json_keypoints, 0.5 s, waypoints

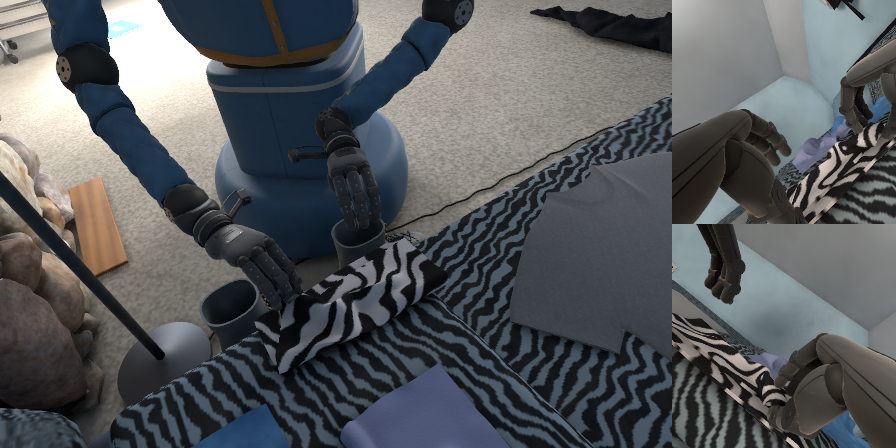R 596 160 332, 33 57 -75, 38 65 66, 22, tips 17 27 124, 25 66 125, 6 66 125, -14 67 121. L 471 246 366, 67 31 -67, -61 -28 -74, 68, tips 13 9 123, 26 -77 124, 6 -75 125, -15 -76 121. Camera 923 374 826, -67 -24 -70, -22 97 -12
{"right": {"points": [556.0, 92.1, 422.7, 587.7, 146.3, 318.3, 603.6, 173.9, 346.0], "thumb": [17.0, 27.4, 123.7], "index": [25.2, 65.7, 124.8], "middle": [5.6, 66.5, 124.6], "ring": [-14.4, 66.9, 121.2]}, "left": {"points": [390.4, 208.5, 446.1, 444.1, 233.7, 332.8, 498.1, 258.4, 398.4], "thumb": [12.8, 8.8, 122.7], "index": [26.3, -76.9, 124.4], "middle": [5.6, -75.4, 125.0], "ring": [-15.1, -75.5, 121.2]}}

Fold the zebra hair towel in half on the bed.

{"right": {"points": [554.1, 89.2, 417.3, 589.3, 149.6, 319.1, 598.2, 165.0, 334.6], "thumb": [17.0, 36.2, 123.8], "index": [23.7, 54.2, 125.0], "middle": [5.6, 56.6, 124.7], "ring": [-12.9, 55.9, 121.2]}, "left": {"points": [390.4, 208.5, 446.2, 444.2, 233.7, 332.9, 498.1, 258.3, 398.4], "thumb": [13.0, 8.3, 123.1], "index": [25.9, -76.0, 124.6], "middle": [5.6, -75.0, 124.2], "ring": [-15.7, -76.4, 121.2]}}
